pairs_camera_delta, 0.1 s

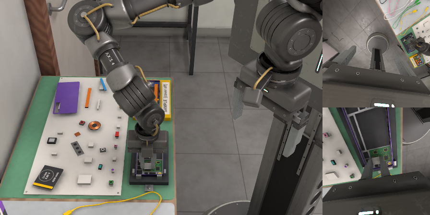R -40 167 1192, -2 75 67, 100 2 1, 20. L 183 40 725, -1 74 67, -63 -52 57, 110. Base. Camera 957, 1 -74 -67

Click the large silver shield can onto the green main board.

R: position x=+0 y=+4 z=+4 grip=-3 | L: position x=+0 y=+0 z=+0 | base forward=+0 left=+0 turn_left=+0.0
